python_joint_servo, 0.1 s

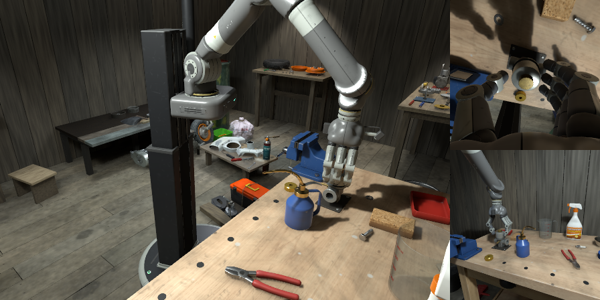R joints 25 41 2 95 -16 53 63, 598 -233 109, 0 0 -100, -15 -99 0, 68, tips 0 -46 176, 30 43 178, 0 45 178, -30 44 178. Torso joints 863. Camera 501 -1148 558, -26 87 -41, 96 29 1
arm.servo_j([0.441, 0.709, 0.043, 1.651, -0.279, 0.916, 1.096])
arm.gripper.move(0.068)
arm.move_thumb(0.000, -0.046, 0.176)
arm.move_index(0.030, 0.043, 0.178)
arm.move_middle(0.000, 0.045, 0.178)
arm.move_ring(-0.030, 0.044, 0.178)
torso.move(0.863)

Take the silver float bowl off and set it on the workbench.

arm.servo_j([0.353, 0.711, -0.075, 1.651, -0.174, 0.912, 1.462])
arm.gripper.move(0.067)
arm.move_thumb(0.000, -0.047, 0.176)
arm.move_middle(0.000, 0.044, 0.178)
arm.move_ring(-0.030, 0.043, 0.178)
